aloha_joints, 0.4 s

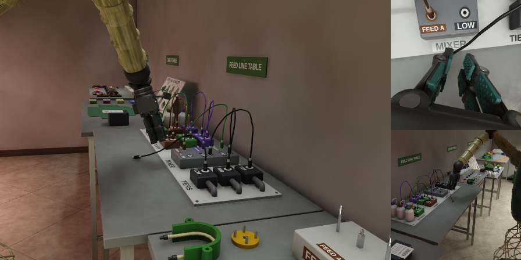R joints 134 43 29 119 86 56 -77, 694 -314 110, 25 -19 -95, -60 -80 0, 21. Torso joints 625. Camera 214 -1279 378, 54 82 -22, 84 -54 4
[2.347, 0.752, 0.507, 2.083, 1.500, 0.976, -1.345, 0.18, 0.625]

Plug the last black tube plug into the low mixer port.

[2.270, 0.688, 0.587, 2.012, 1.728, 1.004, -1.200, 0.18, 0.625]
